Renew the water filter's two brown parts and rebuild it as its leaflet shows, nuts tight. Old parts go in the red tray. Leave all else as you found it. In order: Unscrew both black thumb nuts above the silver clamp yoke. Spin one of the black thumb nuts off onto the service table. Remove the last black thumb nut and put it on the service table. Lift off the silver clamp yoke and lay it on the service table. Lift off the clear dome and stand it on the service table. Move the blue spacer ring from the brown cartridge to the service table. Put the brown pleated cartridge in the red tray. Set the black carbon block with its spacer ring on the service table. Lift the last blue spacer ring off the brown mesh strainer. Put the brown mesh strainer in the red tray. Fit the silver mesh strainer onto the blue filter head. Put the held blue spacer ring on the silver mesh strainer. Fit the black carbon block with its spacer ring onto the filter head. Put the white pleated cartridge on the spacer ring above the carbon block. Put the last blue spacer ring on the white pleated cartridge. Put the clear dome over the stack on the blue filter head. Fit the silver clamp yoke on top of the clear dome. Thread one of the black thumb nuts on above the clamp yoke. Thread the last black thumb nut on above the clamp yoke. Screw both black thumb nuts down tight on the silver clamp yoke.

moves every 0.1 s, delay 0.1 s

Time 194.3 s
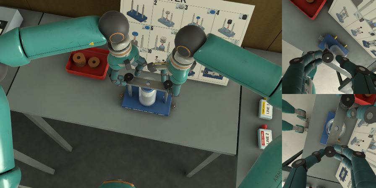C567 R524685334489599503496497600019t500482645i512519647m488518646e589629286 L494684341512599497587491549034t500526645i512475647m488475646e417629319

R498500500494557502500 L499499500494443501500
R499500500494556502500t500521491i500482493m500484495e497489496 L499500501494444501500
R499500501493556502500i500483493 L499500501494444501500
R499500501493557502500 L499500500493444501500
R499500500493557502500t500516493i500488495m500488496 L499500500493443501500
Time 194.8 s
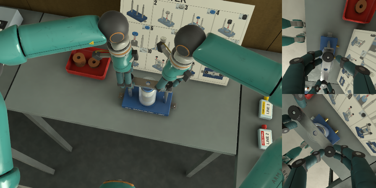C567 R524685335488599503584508554020t500481645i512518646m488518645e588624284 L494684341512599498502502600034t500526645i512475647m488475646e417623317

R499500500493556502500t500506498i500496499m500496499e496489496 L499500500494444502500e504486493
R499500501494552501500t500499500i500501500m500501500 L499499500494444502500t500496500i500504500m500504500
R499500500496533501500t500498499i500502500m500502500 L499499499494444501500t500495500i500505500
Rt500498499i500503500m500503500 L499500499494447501500t500495500i500505500m500505500
R500501500500502500500t500496500i500504500m500504500 L500500500496467501500t500495500i500505500m500505500
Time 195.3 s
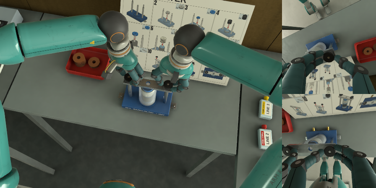C567 R523684335488599503596512475025t500479645i512521646m488520645e585619283 L494684341512599498415511552027t500522645i512479647m488478646e419617314

Rt500496500i500505500m500505501 L500500500499487500500t500499500i500504500m500505500
R501500500500500500500m500505501 L500500500t500493498i500505499m500504499
Rt500498500i500501500m500502501 Lt500482493i500513495m500511496
R501500500500496500500 L500500500500504500500t500479490i500515493m500514494
R500500500503477500500 L501500500502524499500t500484493i500512495m500510496e498504502
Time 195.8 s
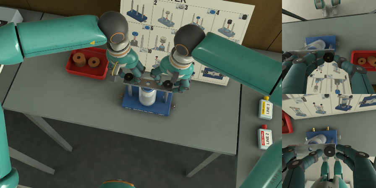C567 R523685335488599503596512475034t500475645i512525646m488525646e586619283 L494684341512599498407512534021t500519645i512481647m488482646e419615312

R500500500505456499500 L501500500505544499500t500485494
R500500499507446499500e503508503 L501500500506554499500
R500500499507444499500 L501500500506556499500t500483493i500514495m500511496
R500500499507444499500 L501500500506557499500
R501500499507444499500 L501500500506556499500
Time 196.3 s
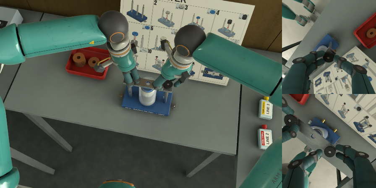C567 R523685334488599503582508556034t500474645i512525646m488525646e588623284 L494684341512599498464507593020t500519645i512482646m488482646e418620315

R501500500507444498500e503508502 L501500500507556498500e497510505
R501500500507444498500 L501500500507556498500
R500500500506444499500 L501500500507557498500t500481492i500514495m500512496
R501500500506444499500e502507502 L501500500506557499500t500482492i500513496m500511496
R501500500507444499500 L501500500507556499500
